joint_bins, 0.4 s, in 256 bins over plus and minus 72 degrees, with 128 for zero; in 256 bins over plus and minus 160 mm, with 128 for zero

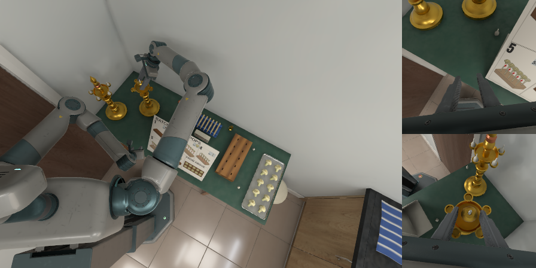R joints 99 32 -115 73 -45 64 101, 697 -143 300, -13 49 -86, 97 26 0, 52. L joints 72 -11 -125 118 41 -97 146, 370 -88 86, 50 4 -87, 8 -100 0, 39. Torso joints 856. Base. Camera 51 -370 1227, 33 -10 -94, -6 -99 9

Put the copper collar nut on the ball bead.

132 129 129 128 129 133 129 103 128 128 128 128 128 128 128 77 128 128 128 128
